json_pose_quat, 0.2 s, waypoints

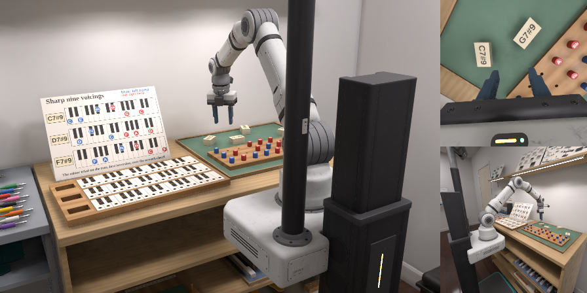R 692 -99 122, 7 -9 -99, -73 -68 2, 50. Base. Camera -757 701 586, 83 -45 -33, -48 -88 -2
{"arm": {"position": [0.692, -0.099, 0.122], "rotation": [0.030, 0.915, -0.399, 0.049], "gripper": 0.050}, "base": [0.000, 0.000, 0.000]}

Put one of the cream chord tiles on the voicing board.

{"arm": {"position": [0.730, -0.080, 0.096], "rotation": [0.031, 0.902, -0.427, 0.058]}, "base": [0.000, 0.000, -0.001]}
